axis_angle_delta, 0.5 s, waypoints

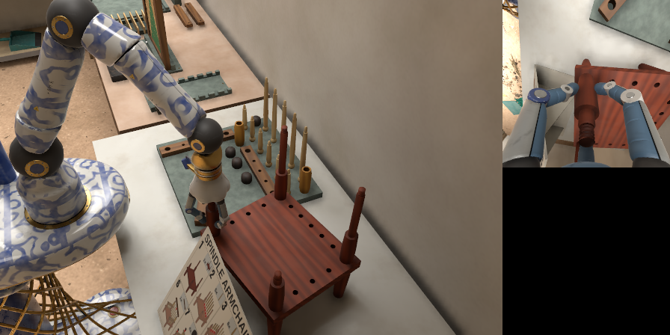R 403 -190 209, 0 0 -100, 98 -20 0, 27, tips 0 -21 146, 18 12 146, -19 11 147. Base. Camera 222 -918 1064, 26 68 -68, 93 -37 -1

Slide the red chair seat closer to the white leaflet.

position: -0.5 0.6 0.3; rotation: 0.77 0.35 0.54 0.1; gripper: 1.2; thumb: 0.0 1.6 -0.8; index: -2.2 -1.4 -1.4; middle: 2.5 -1.2 -1.4
base: -0.1 0.0 0.0
